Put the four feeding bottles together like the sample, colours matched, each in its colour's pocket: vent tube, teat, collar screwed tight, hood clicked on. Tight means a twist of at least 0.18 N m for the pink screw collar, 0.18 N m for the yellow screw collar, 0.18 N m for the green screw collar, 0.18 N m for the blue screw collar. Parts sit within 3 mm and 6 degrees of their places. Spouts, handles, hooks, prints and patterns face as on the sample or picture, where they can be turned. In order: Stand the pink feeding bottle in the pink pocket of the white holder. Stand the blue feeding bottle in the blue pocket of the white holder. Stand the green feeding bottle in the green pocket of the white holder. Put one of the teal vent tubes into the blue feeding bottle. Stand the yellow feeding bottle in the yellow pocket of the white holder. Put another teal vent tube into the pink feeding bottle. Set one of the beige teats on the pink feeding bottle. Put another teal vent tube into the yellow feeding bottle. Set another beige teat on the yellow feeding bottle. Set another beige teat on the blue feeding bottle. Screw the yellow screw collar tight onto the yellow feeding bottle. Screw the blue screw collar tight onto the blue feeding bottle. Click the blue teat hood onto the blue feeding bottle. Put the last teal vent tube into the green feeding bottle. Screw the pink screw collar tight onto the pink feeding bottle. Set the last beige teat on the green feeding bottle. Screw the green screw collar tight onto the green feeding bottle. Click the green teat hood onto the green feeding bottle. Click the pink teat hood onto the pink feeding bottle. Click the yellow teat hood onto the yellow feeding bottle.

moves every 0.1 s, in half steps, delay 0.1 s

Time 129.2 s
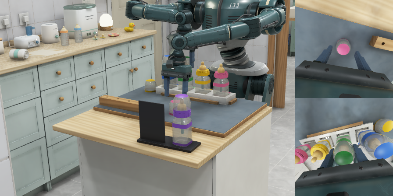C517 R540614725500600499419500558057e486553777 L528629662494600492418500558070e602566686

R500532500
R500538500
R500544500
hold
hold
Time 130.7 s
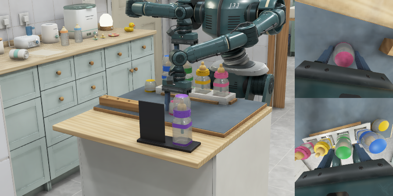C517 R539601726500600500422500562071e486548778 L528644662495600492418500558057e600574689

R455432525500526500500
R429464541501528498500e468486575
R415492550501530498500e463500589
R410508552500528500500 L500496500
R410516552502528501500 L504472502
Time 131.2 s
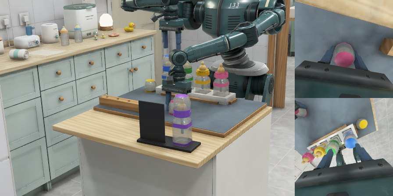C517 R519595737500600499440501580071e479546797 L528644662495600492418500558057e600574688

R410520552502528501500 L511446505
R419534547502528501500 L529428519
R429552541499528502500 L548424534
R448574528499528502500 L561430543
R470592516502528501500e498530528 L570436548e573450464
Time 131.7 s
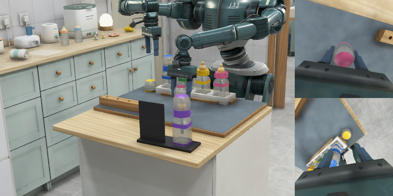C517 R502609748500600500463500593071e475554817 L538625670494599491418500558057e614563680

R488600505502528501500e497528505 L573440551
R497598501500526500500e498528499 L575442552
R500580500500520500500e498530495 L573442551
R498556499500516500500e499520497 L573442551
R501528498498530499500e500510496 L571438550
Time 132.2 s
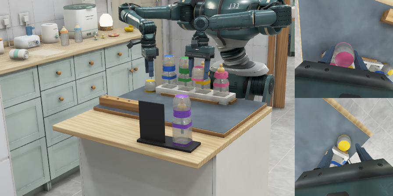C517 R501630749500600501484500599071e475561817 L557609683494599491418500558057e633552675

R500510500500550500500e501506503 L573440551
R500498500500568500500e501504498 L573440551
R500500500500580500500 L573450551
R500500500500586500500 L563484544501500498500
R500500500500584500500 L551524536
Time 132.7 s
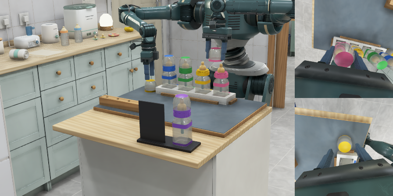C517 R501630749500600500542500591071e475563817 L574598695494599491418500558057e648546675

R500500500500576500500e499498502 L530548521
R500500500501562498500 L509548509
R500500500501536498500 L499530502
R498500499500512500500
L500502500
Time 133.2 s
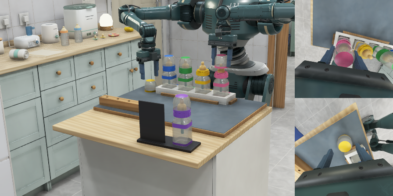C517 R501630749500600500577500563071e475563817 L577607698494599492418500558057e650550674

hold
L501502498500500500490
L501508498
L500516500
L500520500
L500522500
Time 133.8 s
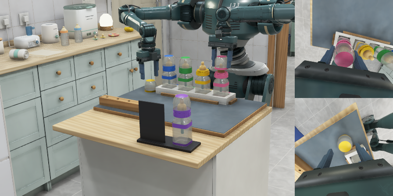C517 R501630749500600500577500564071e475563817 L577609697494599492418500558056e650551674

L500520500
L498516499
L500516500
L500518500
L500524500
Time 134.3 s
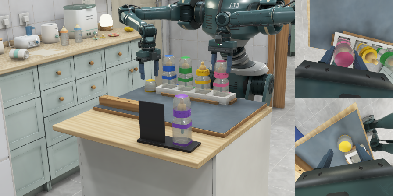C517 R501630749500600500577500564071e475563817 L577613697494599491418500558056e649553673

L500532500
L500536500
L502542501
L502544501
L502544501503500499500
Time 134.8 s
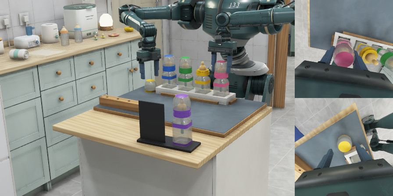C517 R501630749500600500577500564071e475563817 L577614697494599490418500558056e649553673

hold
hold
R501522498 L502522501
R503544499 L502502501503500499511e502494501
R503554499 L501498503e502492501
R500548500 Le500496500
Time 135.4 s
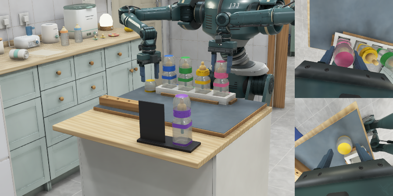C517 R501636749500600500577500564071e475566817 L577614697494599491418500558066e649553673

R500540500
R500532500 L501494498
R500522500 L501476498
R500512500500500500480 L501450498
L506428496503494499500
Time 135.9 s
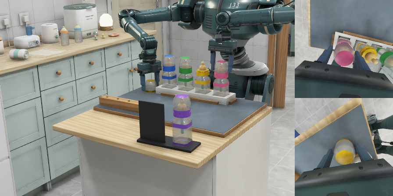C517 R501645749500600500577500564065e475568815 L577608697494599492418500558067e650550674

L517420493504486495500
L544434479504482495500e546470511
L568456466504480495500
L582476460506480496500
R500494500500502500500 L585486459506480496500
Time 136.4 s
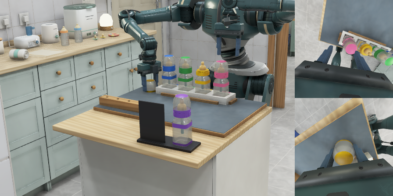C517 R501645749500600500577500564057e475568815 L590593691498600496410500544067e664546677

R500468500500508500500 L583494458506480496500
R500438500500514500500 L577504462505482498500
R502412501500522500500e498462513 L553520474504488497500e540516518
R502394501500528500500e499456511 L526532488501492498500e526512510
R499388502501530498500e501458512 L506524496
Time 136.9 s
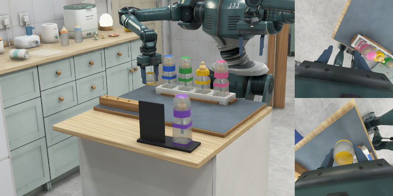C517 R501627749499600499586501551057e475561818 L607596683500600500405500532067e681551682

R502390501501528498500e502462505
R510390494503528499500e502458492 L499500502
R522396486502530501500
R548418470500530500500
R573442455501528498500
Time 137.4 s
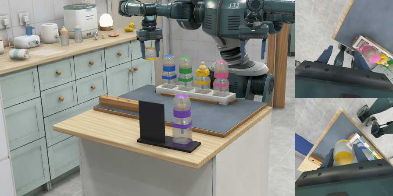C517 R506599746500600500597500525057e476551813 L607597683500600500405500531067e681551682

R587468445501528498500
R594484439500530500500
R596490440500530500500
R596492440501530498500e541472402
R596492440499530497500e550470407
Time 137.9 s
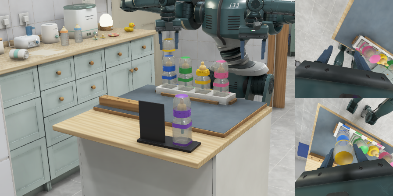C517 R530594730500600501600501499057e483543787 L607597683500600499405500531067e681551682

R596492440499530497500
R594494439500530500500
R591502442500530500500
R576534453500528500500
R554566466498526499500
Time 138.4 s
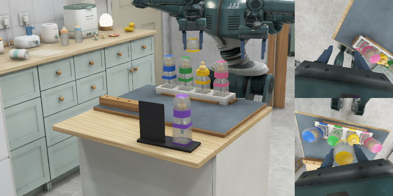C517 R553593715499600501597501474057e500539764 L607597683500600500405500531067e681551682

R527574482499516497500
R508560493
R500534500
R499512502
hold
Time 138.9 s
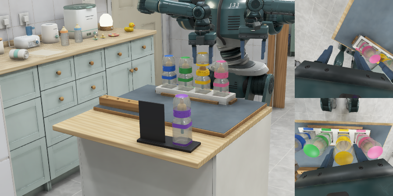C517 R558608712500600500594500465057e501545760 L607597683500600500405500531067e681551682

hold
R498508499499500502490
R498518499
R500524500
R500524500
R499520502
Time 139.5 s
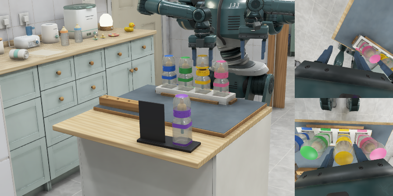C517 R558612712499600500594500465057e501547760 L607597683500600500405500531067e681551682

R500514500
R500514500
R500518500
R500524500
R500532500
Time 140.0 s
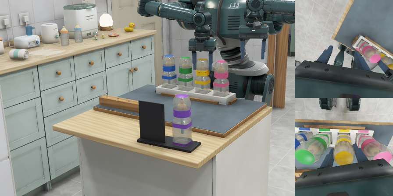C517 R558614712499600499594501465057e501548760 L607597684500600499405500531067e681551682

R498538499 L499502497
R498544499
hold
hold
R498522499
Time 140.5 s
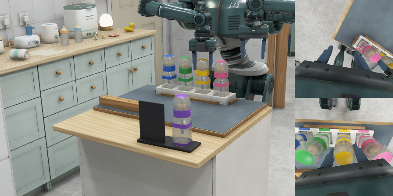C517 R558614712499600499594501465057e502548759 L607597684500600499405500531067e681551682

R498504499501500498511
R500500500
hold
hold
R500494500
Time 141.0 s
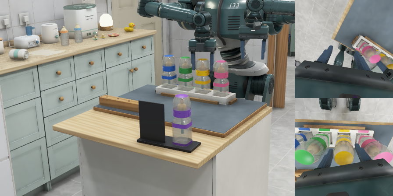C517 R558614712499600500594501465068e501548760 L607597683500600500405500531067e681551682

R498470499
R497442501500498500500
R496418503500486500500
R491408509500474500500
R473414523500468500500
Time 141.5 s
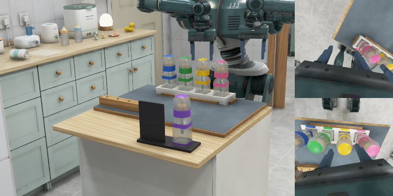C517 R556596713500600499597500477068e501541762 L607597683500600500405500531067e681551682

R452430539500464500500
R433460554500464500500e448490566
R423486562500464500500e442500578
R419500565500464500500e442514583
R421504566500464500500
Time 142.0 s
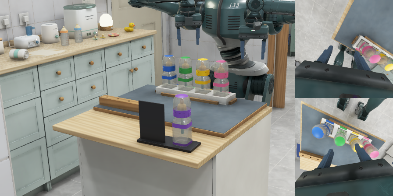C517 R540588727500600499600500507068e487539780 L607597683500600500405500531067e681551682

R421506566501464503500
R419506565501464503500
R419504565500464500500
R419506565500464500500
R421506566501464503500
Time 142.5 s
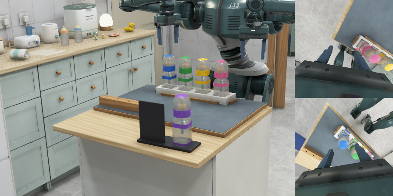C517 R516590747500600499591500543068e477547806 L607597683500600500405500531067e681551682

R421506566501464503500e491520600
R422512564502464501500
R427520558500466500500
R452532539500474500500
R478540518501478503500
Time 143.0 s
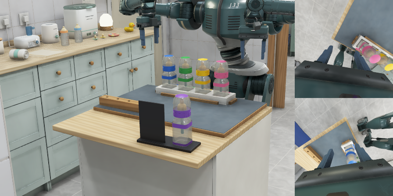C517 R500595761501600500575500566068e476554830 L607597683500600500405500531067e681551682

R494528504501466503500
R498510499500446500500
R498500499500428500500
R500500500499416502500
R500500500499410502500e501498498
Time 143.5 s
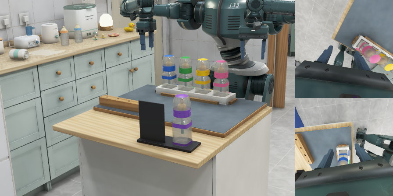C517 R499598761500600500532500595068e476556831 L607597683500600500405500531067e681551682

R500500500499408502500
R500500500499410502500
R500500500500412500500
R500500500500420500500
R500500500500434500500
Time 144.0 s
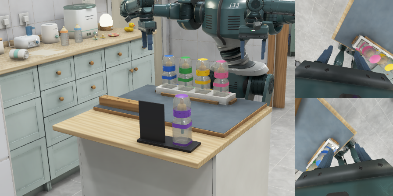C517 R499598761500600500449500586068e476557831 L607597683500600500405500531067e681551682

R500500500499460502500e501494503
hold
hold
hold
hold
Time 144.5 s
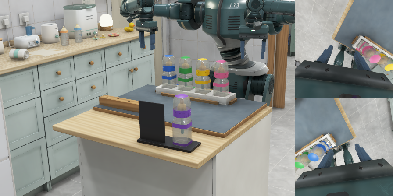C517 R499598761500600499439500579068e476556831 L607597683500600500405500531067e681551682

hold
hold
hold
hold
hold
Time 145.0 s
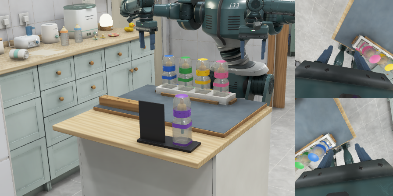C517 R499598761500600499440500580068e476556831 L607597683500600500405500531067e681551682

done
